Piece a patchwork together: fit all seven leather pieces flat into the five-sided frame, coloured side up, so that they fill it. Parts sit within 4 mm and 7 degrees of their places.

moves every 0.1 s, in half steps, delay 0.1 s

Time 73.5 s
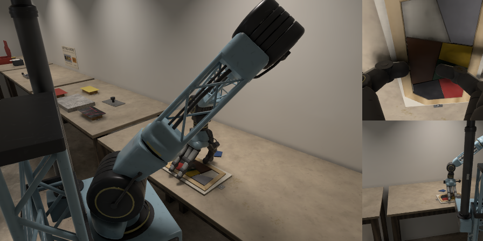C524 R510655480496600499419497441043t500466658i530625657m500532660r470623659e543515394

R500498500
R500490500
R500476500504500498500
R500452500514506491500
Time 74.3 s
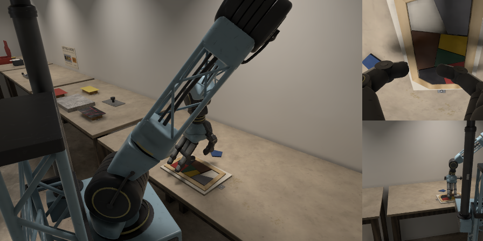C524 R510644480504599512415510449045t500465658i530625657m500533660r470625657e531503384

R508480507518526497500e452466482
R506478505517526496500e429452493
R511482512518540500500e417450510
R518490521518566510500e425460528
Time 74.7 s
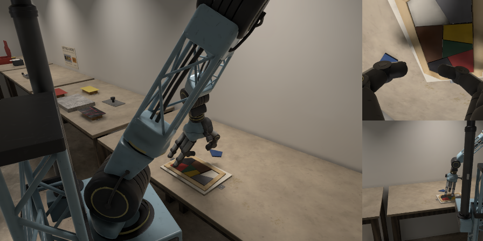C524 R512640482510597523407517467048t500463658i530625657m500535660r470625657e520495381

R525496530518588521500
R529498533519596527500
R528498532519596527500
R528498532517596526500
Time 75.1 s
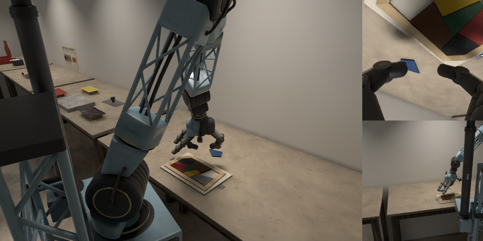C524 R516638488513595528403506524048t500463658i530625657m500535660r470625657e507489388

R528500532517598526500
R528500532518598529500
R528504532518596529500
R528510532516594527500e495506546
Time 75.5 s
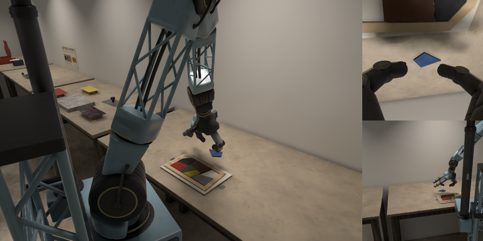C524 R522638494515594530443483581048t500463658i530625657m500535660r470625657e501487397

R525514532514590526500
R523516525514582523500
R518512521515564516500
R509506514511540509500
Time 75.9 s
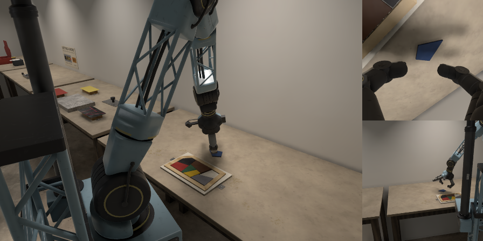C524 R528641501516594530507469595048t500463658i530625657m500535660r470625657e500488406

R506502505506520502500
hold
hold
R498500499500500500500
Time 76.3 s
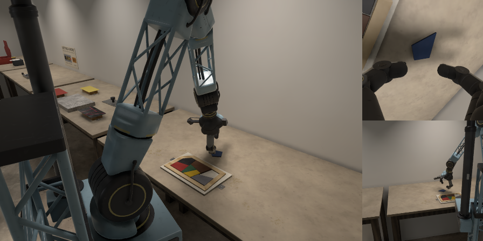C524 R529642503518593531527465590048t500463658i530625657m500535660r470625657e497488410

hold
R500504503497500500500
R505512507490500505500
R509524514482500511500
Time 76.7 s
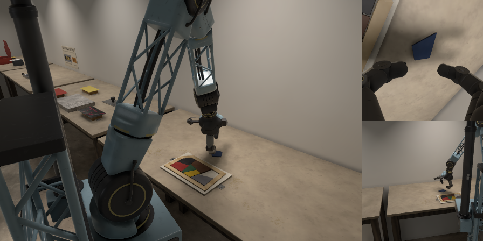C524 R529642503518593531527465590048t500463658i530625657m500535660r470625657e497488410

R515540519474500517500e578548539
R514550523469498521500e574558562
R511552523470498519500e563560568
R511546518476500516500e552554556
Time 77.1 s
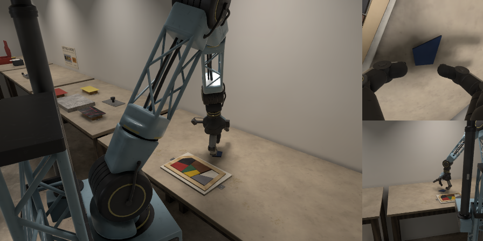C524 R531650506508599514529484594048t500463658i530625657m500535660r470625657e511497418

R508536509
R503524505495500503500
R499512502
R500506500t500502500m500497500
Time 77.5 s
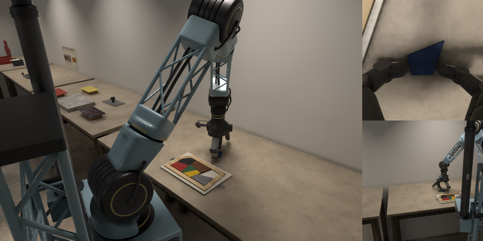C524 R533657508500600502530498595048t500463658i530625657m500535660r470625657e519505427

Rt500505500m500495500
hold
Rt500503500m500496500
Rm500498499r500499501
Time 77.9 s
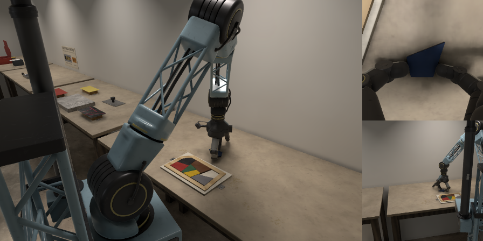C524 R533658508501600502530498595042t500466658i530625657m500532661r470625657e519506427

Rt500502499i500498502m500497498r500496504
Ri500497503r500494505
Ri500496503r500494505
Ri500497503m500497499
Ri500497502r500497502
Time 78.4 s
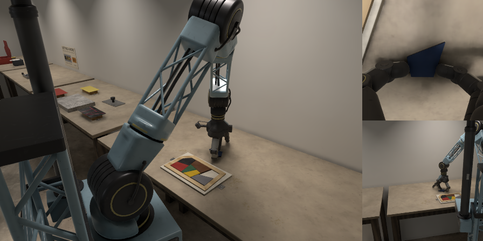C524 R533658508501600502530498595043t500466658i530621661m500532660r470619662e519506427

Ri500496503
R501492498503500500500
R500470497507500495500
R498448490515496489500e462454456
R491436474526484480500e448438423
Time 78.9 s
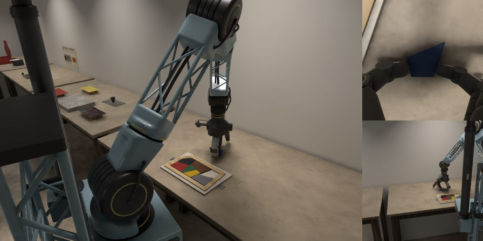C524 R533655508503600506530494595043t500466658i530617663m500532660r470616664e517504425

R487432457532476472500i500499501r500499501e435430401
R483440443529468473500e430436401
R478464431513456479500
R477490416495446485500
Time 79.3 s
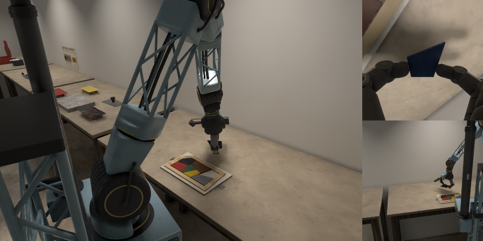C524 R530642500517595528508471595043t500466658i530616664m500532660r470615664e505491407

R480504413485444490500e484484446
R482516426480452498500
R486526443475458507500
R491532450471462512500
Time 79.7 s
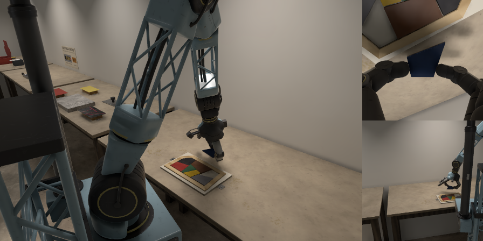C524 R526643483513596523471481594043t500466658i530616664m500532660r470615665e500486396

R489532448471464512500
R485532447474464512500
R486534443478460510500
R488530444485462508500
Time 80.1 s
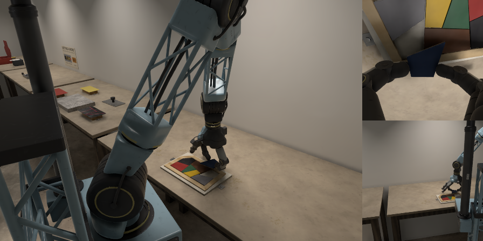C524 R524650472501600507447495585043t500466658i530616664m500532660r470615665e515493391

R491518465492476506500
R496506489
hold
hold
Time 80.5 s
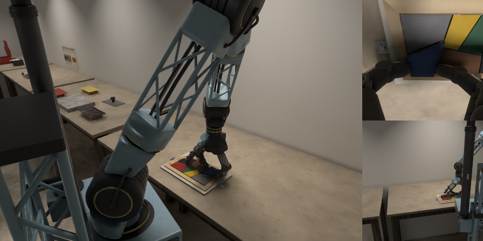C524 R522653466498600502435497576043t500466658i530616664m500532660r470615665e521496388

R498502499
R498504499503500500500
R500508500
R501510498
R500510500
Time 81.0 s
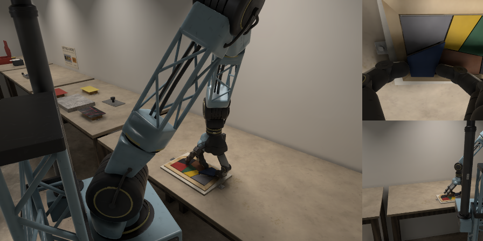C524 R522654466498600503435496576043t500466658i530616664m500532660r470615665e521496388

R500506500m500498499
R500504500t500501500m500499500
Rt500499500m500501500
hold
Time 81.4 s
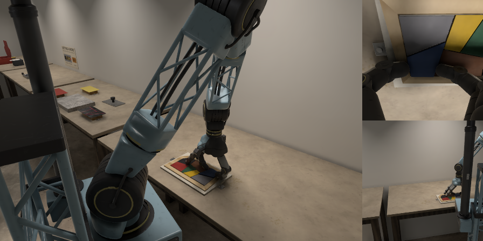C524 R522655466498600503435496576043t500466658i530616664m500532660r470615665e522497389

Rt500498500m500501500
Rt500497500i500503497m500502500r500504497
Ri500506495r500506495
Ri500506495r500506495
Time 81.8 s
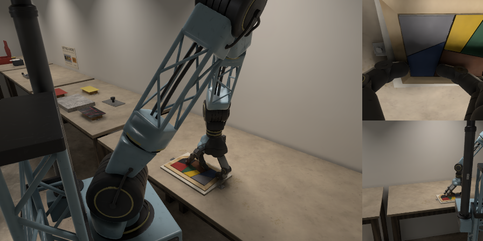C524 R522655466498600503435496576045t500465658i530616664m500533660r470616664e522497390

Ri500505496r500505496
Rr500504497
Ri500502498
Rr500501499
Ri500501499
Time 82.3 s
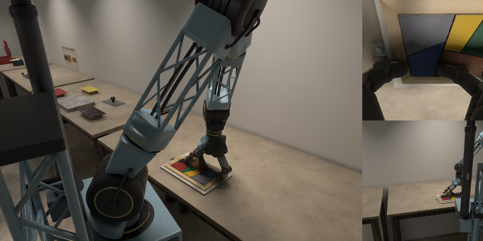C524 R522655466498600503435496576048t500463658i530623658m500535660r470624657e522497390

R500498500i500501499
R500490500
R497478500503502497500
R490458505511510494500e457472467
R482440508518520489500m500501501e428458458
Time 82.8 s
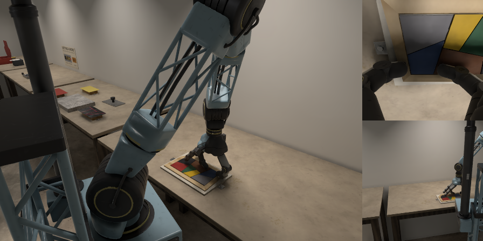C524 R522653466498600504436496576048t500463658i530624657m500535660r470624657e520496388

R474442514521534489500t500496506m500504506
R460456524521546494500t500493511m500508511
R451468532523554498500t500491514m500508513
R448474532523560501500t500494510m500506510
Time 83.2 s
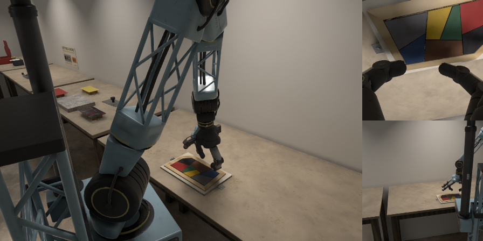C524 R517643469507598516454489588057t500459664i530624657m500540667r470624657e501486384

R440478535521570510500
R432482539518576519500
R440476532514568520500
R449468525510554519500
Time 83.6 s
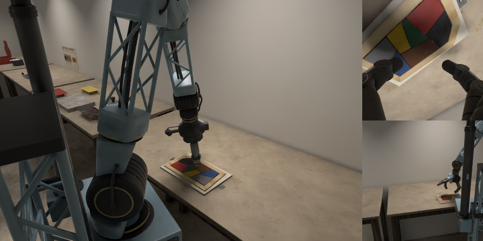C524 R505638476512596525502474597070t500452675i530624657m500546677r470624657e479479390

R456464520508548518500t500500499
R459464520508546518500t500499500
R456464523510544516500t500499500
R459464523510544516500
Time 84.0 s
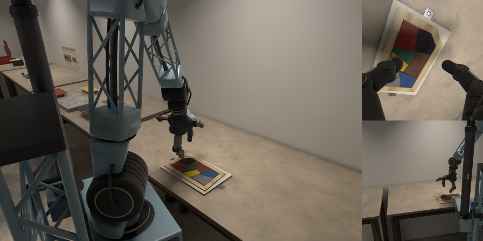C524 R495630481510596527541471587070t500452674i530624657m500546677r470624657e465477389

R460464521511544515500
R460464524511544515500
R463468521509540514500
R471474518509532511500e447506488
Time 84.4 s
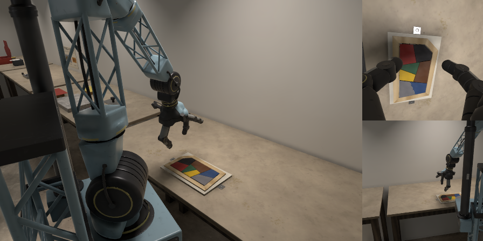C524 R486623485510595531569471567070t500452674i530624657m500546677r470624657e443477389

R481484510506520505500e470504489
R493492505503508503500e491502495
hold
hold
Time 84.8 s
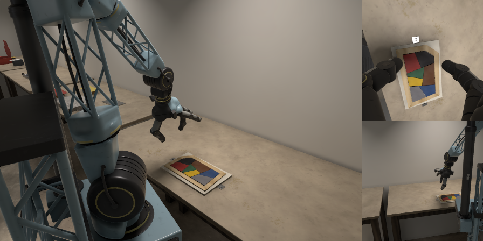C524 R482619488511594533580472553070t500452674i530624657m500546677r470624657e435478387

hold
hold
hold
hold
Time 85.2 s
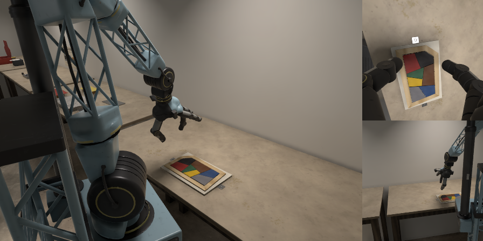C524 R482619488510594533580472553070t500452674i530624657m500546677r470624657e435478387

hold
hold
hold
hold
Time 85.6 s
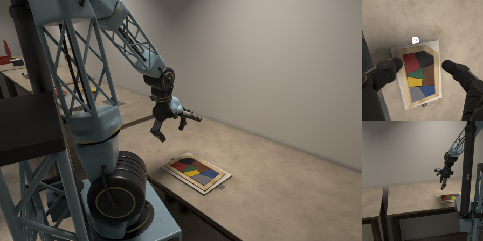C524 R482619488510594533580472553070t500452674i530624657m500546677r470624657e435478387

done
